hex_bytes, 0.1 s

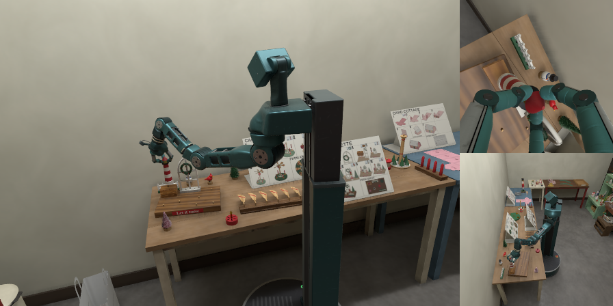R -412 531 1373, -4 83 56, 74 -36 58, 19, tips 0 -15 151, 12 7 150, -21 12 152. Base. Camera 783, -4 36 93, 100 10 0

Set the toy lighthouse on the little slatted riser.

7FC7E9814800800800F958008008007F3800800800800800800800800
